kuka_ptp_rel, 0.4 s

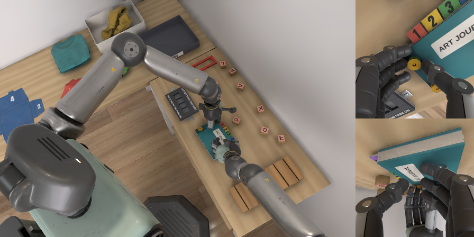R joints 80 46 -114 117 -19 -24 -6, 506 -37 855, 39 55 -74, -82 57 -2, 16, tips 0 -18 145, 23 16 147, 0 16 146, -23 16 147. L joints 105 4 -139 84 -44 19 -160, 565 69 843, 0 1 -100, -88 -47 0, 19, tips 0 18 145, 23 -14 146, 0 -19 147, -23 -12 146. Torso joints 747. Base. Camera 191 -289 1892, 24 41 -88, 68 -72 -15

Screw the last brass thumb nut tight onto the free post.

L: PTP_REL {A1 -0.06, A2 -0.02, A3 -0.02, A4 -0.07, A5 0.01, A6 -0.01, A7 -0.03}
L: GRIP(26.6)
L: SET_thumb({thumb_x 0.0, thumb_y 3.6, thumb_z 0.1})
L: SET_index({index_x 0.0, index_y -4.4, index_z 0.5})
L: SET_middle({middle_x 0.0, middle_y -2.8, middle_z 0.2})
L: SET_ring({ring_x 0.0, ring_y -8.0, ring_z 1.0})
